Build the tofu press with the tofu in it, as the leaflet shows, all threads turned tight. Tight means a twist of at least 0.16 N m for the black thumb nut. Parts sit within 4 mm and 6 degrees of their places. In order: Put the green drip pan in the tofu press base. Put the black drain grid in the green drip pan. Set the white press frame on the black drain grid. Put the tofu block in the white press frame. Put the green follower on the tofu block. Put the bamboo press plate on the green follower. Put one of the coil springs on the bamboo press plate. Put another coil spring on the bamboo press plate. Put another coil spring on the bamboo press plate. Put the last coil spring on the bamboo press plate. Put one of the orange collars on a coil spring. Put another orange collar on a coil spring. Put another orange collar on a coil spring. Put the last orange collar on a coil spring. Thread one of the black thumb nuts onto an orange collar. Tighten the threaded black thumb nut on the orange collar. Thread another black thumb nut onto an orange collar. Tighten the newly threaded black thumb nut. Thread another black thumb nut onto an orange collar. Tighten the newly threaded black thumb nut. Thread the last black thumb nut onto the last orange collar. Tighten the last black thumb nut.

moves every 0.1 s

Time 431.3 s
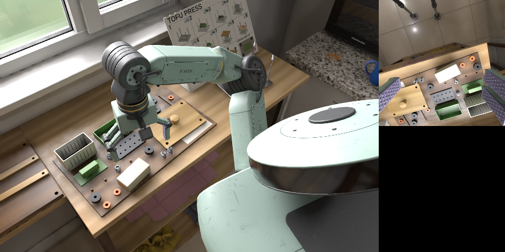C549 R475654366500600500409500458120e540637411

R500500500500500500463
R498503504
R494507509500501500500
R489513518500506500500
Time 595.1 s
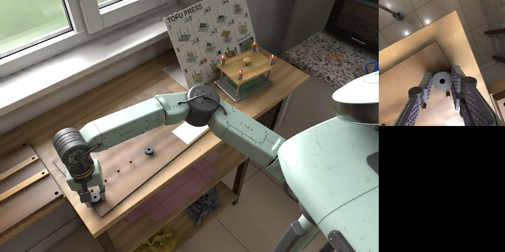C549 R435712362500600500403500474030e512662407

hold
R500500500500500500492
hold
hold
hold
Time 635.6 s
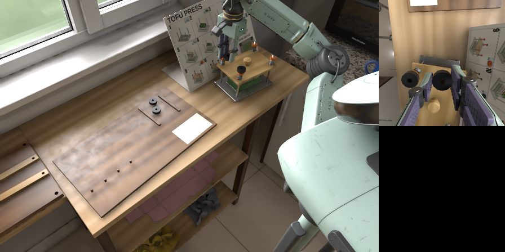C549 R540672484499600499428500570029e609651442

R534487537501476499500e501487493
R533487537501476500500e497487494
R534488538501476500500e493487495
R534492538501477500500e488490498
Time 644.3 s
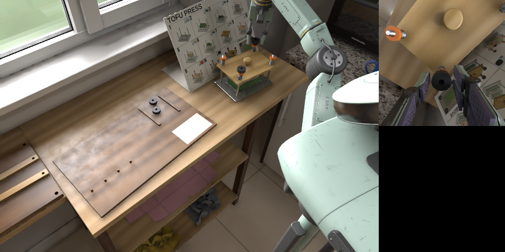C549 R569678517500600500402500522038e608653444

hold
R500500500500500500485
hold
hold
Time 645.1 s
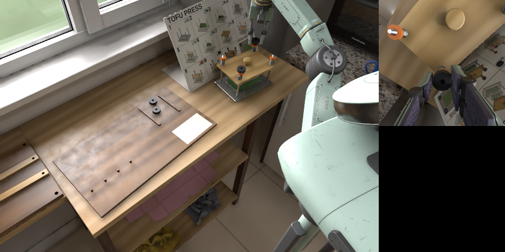C549 R569678517500600500402500520029e609653444

hold
hold
hold
hold
R499500500500514500500
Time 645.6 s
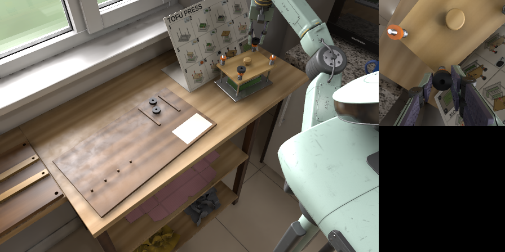C549 R569678517500600500402500520029e608653444

R499500500500528500500
R499500500500539500500
R499500500500547500500
R500500500500551500500
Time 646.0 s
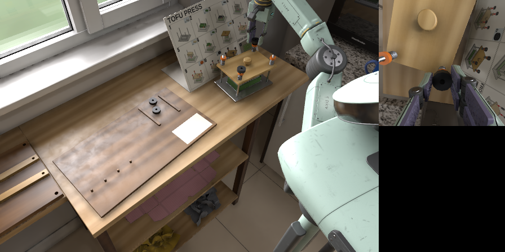C549 R569678517500600500428500569029e608652443

R500500500500551500500
R500500500500553500500
R500500500500553500500
R500500500500552500500
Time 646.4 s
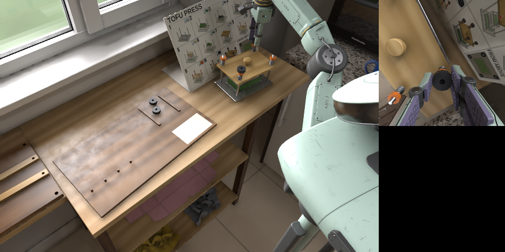C549 R569678517500600500488500599029e608651443

R500500500500552500500
R500500500500552500500
R501500499500551500500
R501500499500552500500
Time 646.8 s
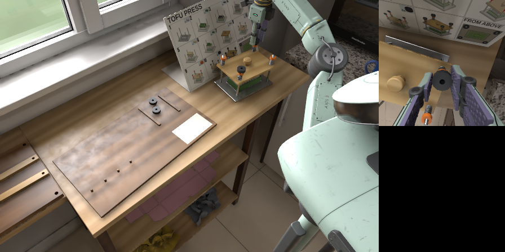C549 R569678517500600500569500572029e608650442

R501500499500552500500
R500500499499552500500
R500500499499552500500
R500500498499552499504
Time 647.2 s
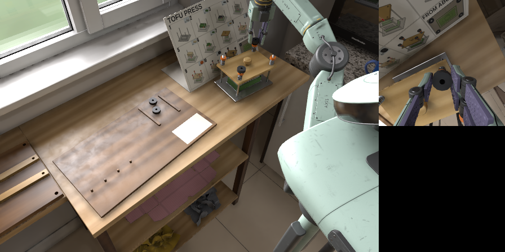C549 R569678517500600501600500503029e608648441

R500500498499552500500
R500500498499551500500
R500500498499551500500
R500500498499552500500
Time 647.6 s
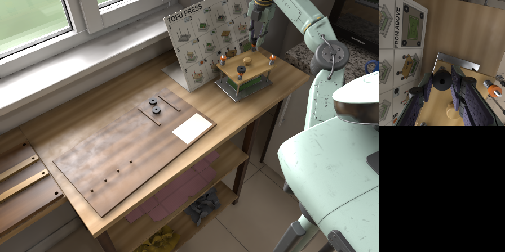C549 R569679517500600501578500438029e608646440

R499500498499551500500
R499500498499551500500
R499500498500550500500
R499500498500543500500
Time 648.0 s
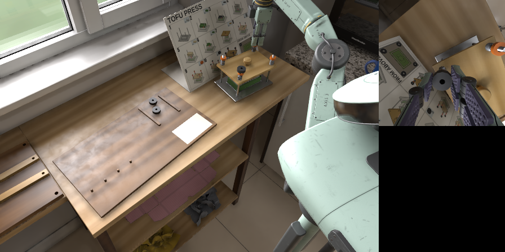C549 R569679517500600501502501400029e608644439

R499500499499532500510
R499500499499518500509
hold
hold
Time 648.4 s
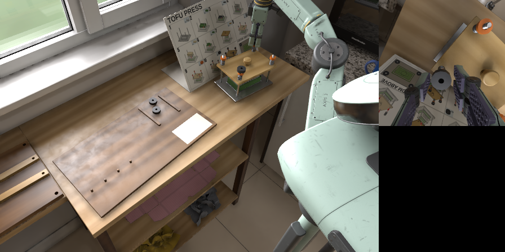C549 R569678517500600500471500404038e607643439

R500500500500497500500
R500500500500487500500
R500500500500474500500
R500501500500461501500
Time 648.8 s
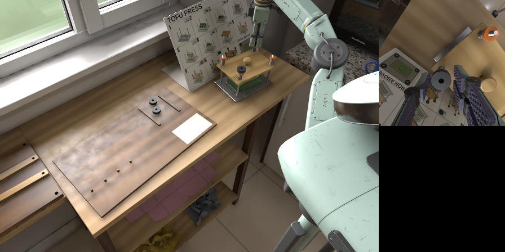C549 R569678517500600500492500400038e607644439

R500501500500453501500
R500500500500449500500
R499500500500448500500
R500500500500449500500
